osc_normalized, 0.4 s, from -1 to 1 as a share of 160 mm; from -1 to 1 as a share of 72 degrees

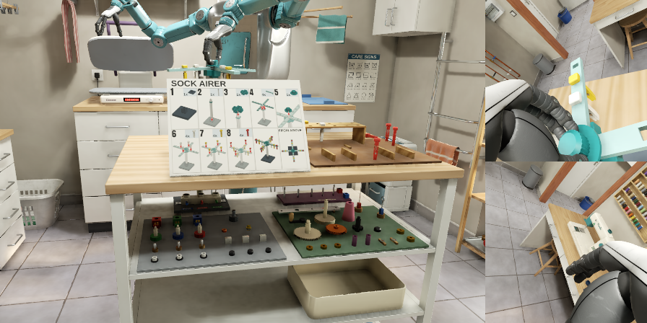R 389 -551 1312, 0 0 -100, 100 0 0, 96, tips 15 -12 123, 21 106 124, 4 106 125. L 433 156 1196, 0 0 -100, -100 1 0, 25, tips 16 -27 124, 24 -66 125, 7 -67 125. Base. Camera 1560 1115 1208, -78 -56 -27, -59 81 2

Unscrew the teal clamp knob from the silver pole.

[0.000, 0.000, 0.000, 0.000, 0.000, 0.000, -1.00, 0.000, 0.000, 0.000, 0.000, 0.000, 0.000, 0.000, 0.000, 0.000, 0.005, 0.001, 0.001, -0.003, -0.001, 0.657, 0.79, 0.000, 0.000, 0.000, 0.000, 0.000, 0.000, 0.000, 0.000, 0.000, 0.000, 0.000, 0.000]
